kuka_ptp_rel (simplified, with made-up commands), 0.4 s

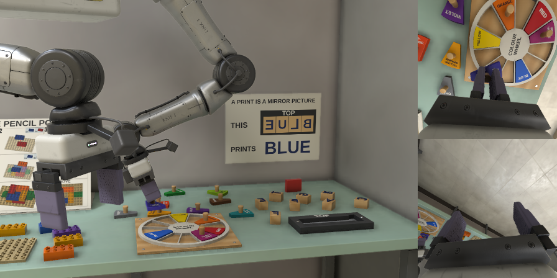R joints 50 21 -72 74 -125 78 22, 550 -104 233, 2 6 -100, 45 -89 -5, 94. L joints 23 36 -118 110 5 -90 -3, 81 222 89, 15 35 -92, 92 -39 0, 13. Torso joints 601. Base. Camera 1134 -282 413, -83 54 -15, 54 84 -1

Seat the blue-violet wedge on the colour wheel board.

L: PTP_REL {A1 6.13, A2 -0.89, A3 -4.43, A4 -0.24, A5 -1.93, A6 3.12, A7 -12.69}
L: GRIP(0.0)
